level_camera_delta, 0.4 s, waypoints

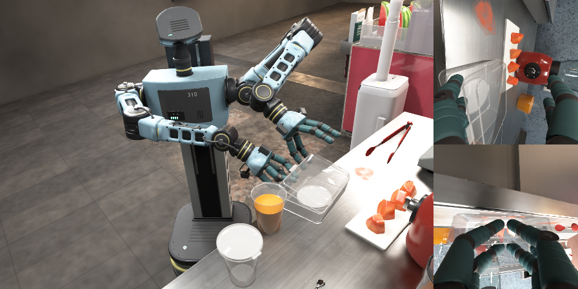R 148 571 704, 78 50 -38, 44 0 90, 2, tips 19 -9 131, 19 9 131, -19 9 131, -19 -9 131. L 230 492 728, 63 53 -57, 40 -85 -36, 112, tips 19 66 131, 19 -67 131, -19 -66 131, -19 66 131. Camera 1510, -5 52 85, 99 10 0

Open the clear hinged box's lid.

R500501500500500500499t500500499i500500500m500501500r500500500 L506477494500499500500i500501501m500501500r500500501
